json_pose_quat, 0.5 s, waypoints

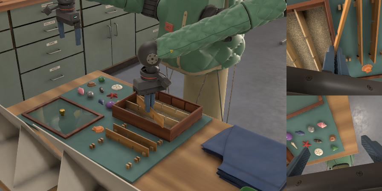R 735 -84 248, 0 0 -100, 0 -100 0, 110. L 741 404 113, 2 0 -100, 96 -29 1, 3. Base. Camera 1596 1264 822, -61 -63 -48, -72 69 0
{"right": {"position": [0.735, -0.084, 0.248], "rotation": [0.001, 1.000, 0.000, -0.001], "gripper": 0.110}, "left": {"position": [0.741, 0.404, 0.113], "rotation": [0.005, 0.804, 0.595, 0.006], "gripper": 0.003}, "base": [0.000, 0.000, 0.000]}

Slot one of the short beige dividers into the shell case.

{"left": {"position": [0.681, 0.410, 0.113], "rotation": [0.003, 0.954, 0.299, 0.012], "gripper": 0.000}}
